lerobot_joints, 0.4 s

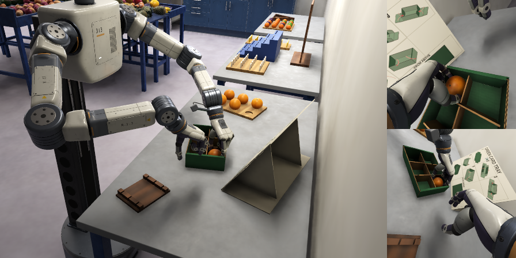R joints 50 50 -58 100 73 -57 -12, 553 -183 1002, 0 0 -100, 61 79 0, 60, tips 15 9 124, 23 84 125, 6 84 125, -10 41 66, -22 39 60. L joints 57 23 -81 78 53 -42 30, 600 1 901, -9 -15 -98, -84 54 0, 34, tips 16 -12 124, 15 -78 125, 7 -45 63, -10 -43 56, -22 -42 51. Torso joints 829. Base. Camera 862 -1040 1624, -29 82 -50, 94 35 4
{"right_j1.pos": 49.6, "right_j2.pos": 50.4, "right_j3.pos": -58.2, "right_j4.pos": 100.4, "right_j5.pos": 73.0, "right_j6.pos": -56.8, "right_j7.pos": -12.1, "right_grip.pos": 62, "right_thumb_x.pos": 15.1, "right_thumb_y.pos": 9.0, "right_thumb_z.pos": 124.4, "right_index_x.pos": 23.4, "right_index_y.pos": 83.9, "right_index_z.pos": 125.4, "right_middle_x.pos": 6.1, "right_middle_y.pos": 84.0, "right_middle_z.pos": 125.2, "right_ring_x.pos": -9.9, "right_ring_y.pos": 40.6, "right_ring_z.pos": 65.7, "right_little_x.pos": -21.5, "right_little_y.pos": 38.9, "right_little_z.pos": 59.5, "left_j1.pos": 57.0, "left_j2.pos": 23.5, "left_j3.pos": -80.5, "left_j4.pos": 77.7, "left_j5.pos": 52.8, "left_j6.pos": -41.8, "left_j7.pos": 29.7, "left_grip.pos": 36, "left_thumb_x.pos": 15.6, "left_thumb_y.pos": -12.3, "left_thumb_z.pos": 124.3, "left_index_x.pos": 15.1, "left_index_y.pos": -78.4, "left_index_z.pos": 125.4, "left_middle_x.pos": 6.7, "left_middle_y.pos": -45.1, "left_middle_z.pos": 63.0, "left_ring_x.pos": -9.9, "left_ring_y.pos": -43.2, "left_ring_z.pos": 55.8, "left_little_x.pos": -22.3, "left_little_y.pos": -42.3, "left_little_z.pos": 50.7, "t1.pos": 829.1, "forward.pos": 0.0, "left.pos": 0.0, "turn_left.pos": 0.0}

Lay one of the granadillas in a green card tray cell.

{"right_j1.pos": 49.6, "right_j2.pos": 50.4, "right_j3.pos": -58.2, "right_j4.pos": 100.4, "right_j5.pos": 73.0, "right_j6.pos": -56.8, "right_j7.pos": -12.1, "right_grip.pos": 62, "right_thumb_x.pos": 15.0, "right_thumb_y.pos": 8.7, "right_thumb_z.pos": 124.5, "right_index_x.pos": 23.3, "right_index_y.pos": 83.8, "right_index_z.pos": 125.4, "right_middle_x.pos": 6.4, "right_middle_y.pos": 84.0, "right_middle_z.pos": 125.1, "right_ring_x.pos": -10.0, "right_ring_y.pos": 40.8, "right_ring_z.pos": 65.3, "right_little_x.pos": -20.9, "right_little_y.pos": 39.5, "right_little_z.pos": 59.7, "left_j1.pos": 58.6, "left_j2.pos": 24.7, "left_j3.pos": -79.6, "left_j4.pos": 81.0, "left_j5.pos": 53.4, "left_j6.pos": -44.7, "left_j7.pos": 30.7, "left_grip.pos": 42, "left_thumb_x.pos": 15.4, "left_thumb_y.pos": -7.2, "left_thumb_z.pos": 124.2, "left_index_x.pos": 15.3, "left_index_y.pos": -83.0, "left_index_z.pos": 125.3, "left_middle_x.pos": 6.7, "left_middle_y.pos": -45.2, "left_middle_z.pos": 63.0, "left_ring_x.pos": -10.0, "left_ring_y.pos": -43.5, "left_ring_z.pos": 55.8, "left_little_x.pos": -21.8, "left_little_y.pos": -41.9, "left_little_z.pos": 51.0, "t1.pos": 829.1, "forward.pos": 0.0, "left.pos": 0.1, "turn_left.pos": 0.0}
